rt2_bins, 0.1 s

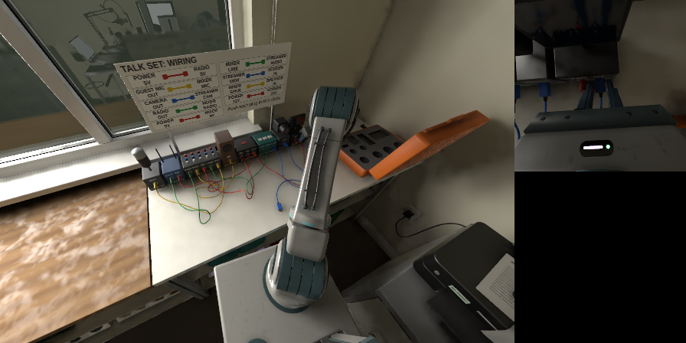R 630 -352 51, 48 6 -88, 11 -99 0, 24. Base. Camera -2 125 639, 62 -21 -75, -32 -95 0

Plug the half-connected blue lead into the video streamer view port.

0 125 128 133 127 126 126 179 128 128 128
